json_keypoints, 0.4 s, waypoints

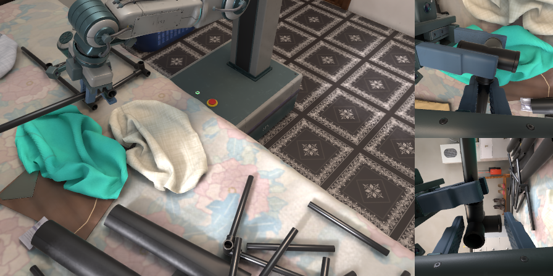R 668 153 217, 16 99 0, 3 -1 -100, 56. L 714 142 225, 17 -30 -94, 17 95 -27, 15. Camera 914 726 744, -45 -44 -78, -70 71 0
{"right": {"points": [648.7, 34.2, 217.2, 666.8, 153.0, 254.5, 669.0, 152.3, 178.9]}, "left": {"points": [693.5, 177.9, 337.4, 717.4, 158.1, 220.2, 711.5, 125.2, 229.7]}}

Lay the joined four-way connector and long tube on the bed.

{"right": {"points": [646.4, 26.7, 216.9, 663.8, 145.6, 264.4, 667.3, 144.7, 168.5]}, "left": {"points": [695.4, 185.0, 337.3, 718.3, 158.3, 222.1, 714.9, 139.3, 227.6]}}
